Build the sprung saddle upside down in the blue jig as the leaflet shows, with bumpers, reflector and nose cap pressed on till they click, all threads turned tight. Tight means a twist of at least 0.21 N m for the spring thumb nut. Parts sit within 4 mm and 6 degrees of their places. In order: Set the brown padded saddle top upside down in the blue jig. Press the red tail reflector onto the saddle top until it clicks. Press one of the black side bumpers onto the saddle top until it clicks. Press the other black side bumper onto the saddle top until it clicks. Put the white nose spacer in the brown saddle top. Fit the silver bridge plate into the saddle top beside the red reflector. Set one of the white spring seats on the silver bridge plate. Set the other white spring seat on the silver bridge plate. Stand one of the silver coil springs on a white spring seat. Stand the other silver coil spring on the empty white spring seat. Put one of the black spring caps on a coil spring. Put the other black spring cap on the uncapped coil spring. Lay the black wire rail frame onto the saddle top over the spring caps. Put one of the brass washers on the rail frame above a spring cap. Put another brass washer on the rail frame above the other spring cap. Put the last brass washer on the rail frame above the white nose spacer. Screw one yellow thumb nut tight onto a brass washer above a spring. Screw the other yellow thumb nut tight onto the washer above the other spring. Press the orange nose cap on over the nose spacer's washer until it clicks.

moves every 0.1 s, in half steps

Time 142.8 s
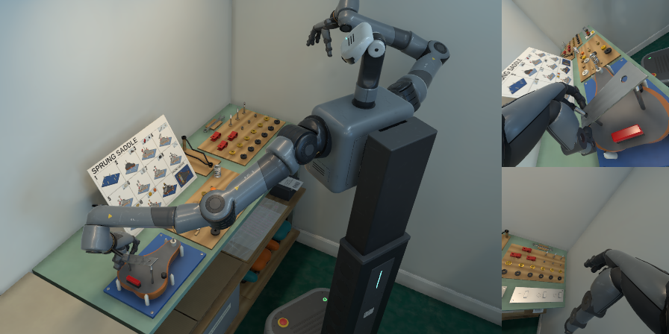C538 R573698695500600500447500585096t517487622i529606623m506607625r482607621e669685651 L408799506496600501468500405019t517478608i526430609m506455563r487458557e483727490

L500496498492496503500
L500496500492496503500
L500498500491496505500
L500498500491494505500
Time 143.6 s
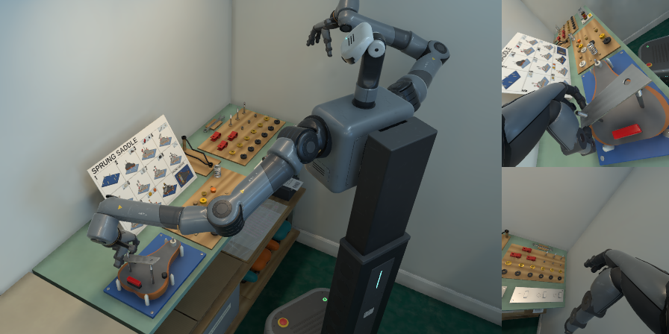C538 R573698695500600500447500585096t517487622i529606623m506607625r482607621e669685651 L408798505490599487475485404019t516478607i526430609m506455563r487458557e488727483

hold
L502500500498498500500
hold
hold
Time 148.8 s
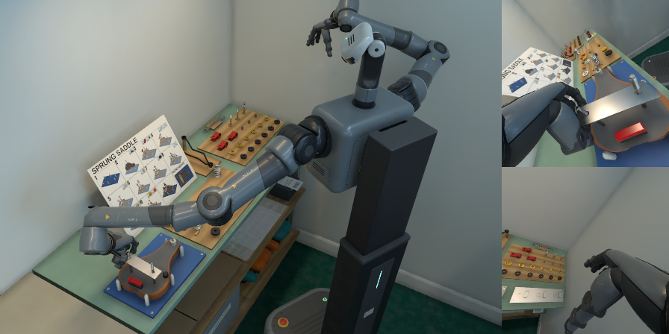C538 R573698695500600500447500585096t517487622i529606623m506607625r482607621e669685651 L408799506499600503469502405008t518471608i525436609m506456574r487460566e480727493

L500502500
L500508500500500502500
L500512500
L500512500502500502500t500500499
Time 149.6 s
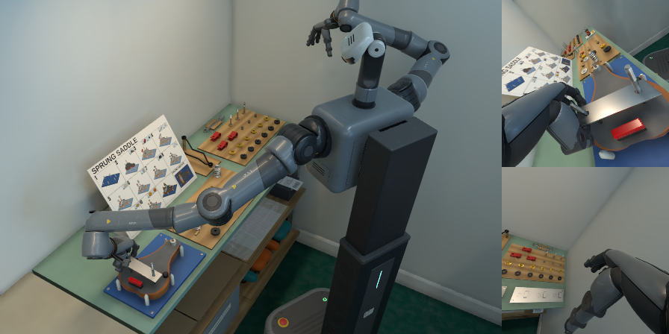C538 R573698695500600500447500585096t517487622i529606623m506607625r482607621e669685651 L408803506497600504468503405008t518471607i525436609m506457575r487460567e480729495

L500508502
L500504500500500502500
hold
L500500500
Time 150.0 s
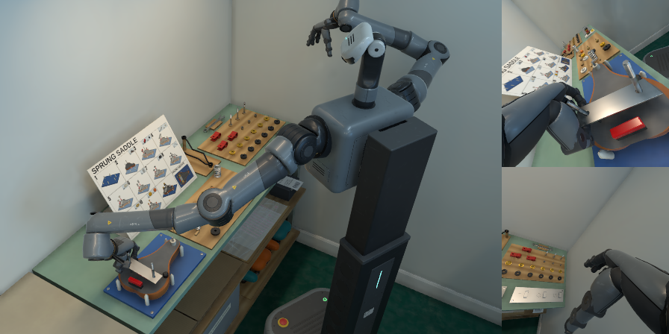C538 R573698695500600500447500585096t517487622i529606623m506607625r482607621e669685651 L408804506495600505468503405008t518471607i525436609m506457575r487460567e480730495

hold
hold
L500502500
L500504500t499503500i500497500
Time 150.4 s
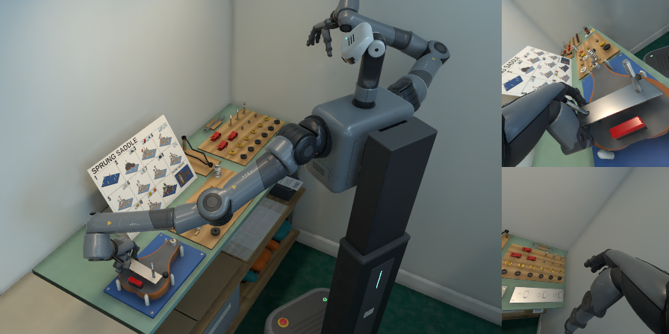C538 R573698695500600500447500585096t517487622i529606623m506607625r482607621e669685651 L408805506495600505468503405008t518471607i525436609m506457575r487460567e480730495

L500504500t500509502i501491500
Lt500511500i501486500
Lt500510500
L500500500t500507500
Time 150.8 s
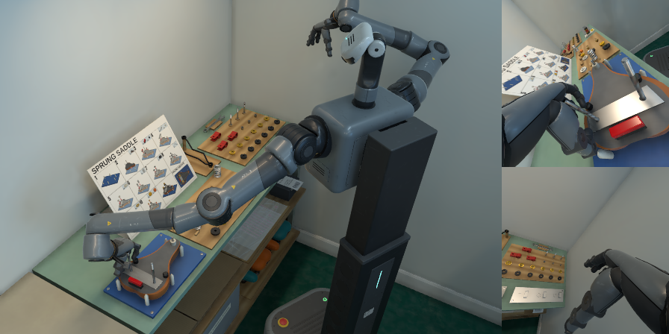C538 R573698695500600500447500585096t517487622i529606623m506607625r482607621e669685651 L408805506495600505468503405026t517482608i527423609m506457575r487460567e480730496

Lt500504500
hold
L500500500
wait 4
L500480500
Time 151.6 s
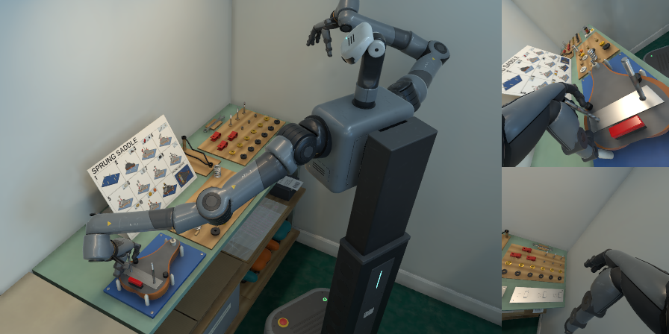C538 R573698695500600500447500585096t517487622i529606623m506607625r482607621e669685651 L408805506495600505468503405029t517485608i527422609m506457575r487460567e480730496

L501458504
L498442514
L496440533500498500500
L489460564500492498500
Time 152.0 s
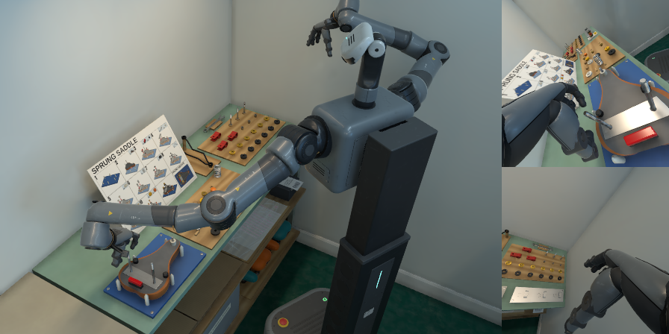C538 R574698695500600500447500585096t517487622i529606623m506607625r482607621e669685651 L407794510495600504469503405029t517485608i527422609m506457575r487460567e483727489

L486490587500486498500
L487512599500484498500
L496526600500486498500e495518519
L505530598500486498500e502520516
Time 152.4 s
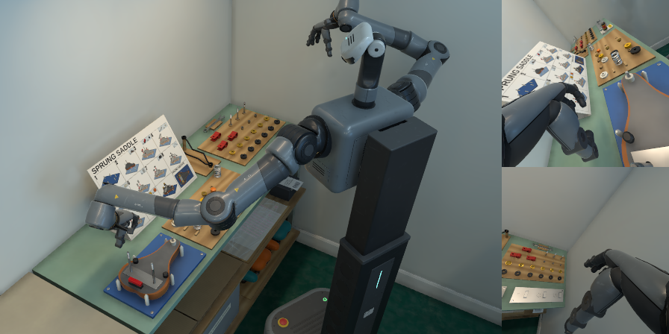C538 R573698695500600500447500585096t517487622i529606623m506607625r482607621e669685651 L405796530497600503479502402029t517485608i527422609m506457575r487460567e483731493

L519530594500486498500
L531532593500486498500
L541532589500486498500
L550532582500486498500
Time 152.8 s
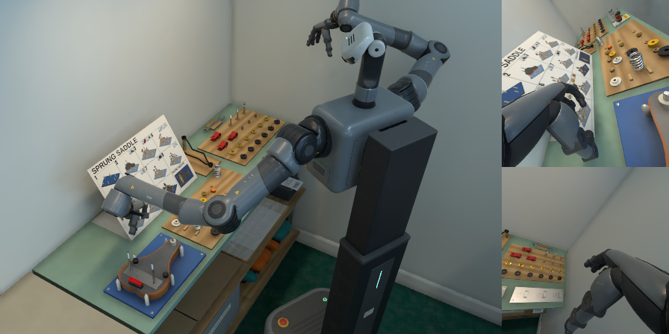C538 R574698695500600500447500585096t517487622i529606623m506607625r482607621e669685651 L411803551499600501490501401029t517485608i527422609m506457575r487460567e486737494

L561532574500486498500
L572530565500488498500
L576526552500488498500
L571524543500488498500
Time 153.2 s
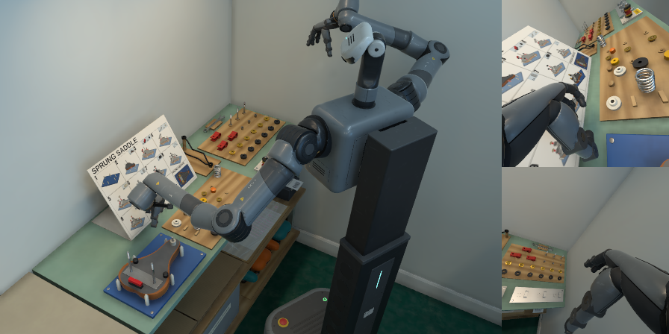C538 R573698695500600500447500585096t517487622i529606623m506607625r482607621e669685651 L426809565501600500500500400029t517485608i527422609m506457575r487460567e493742491

L559524534500492498500
L537526521500496500500
L517526510500498500500
L506520503
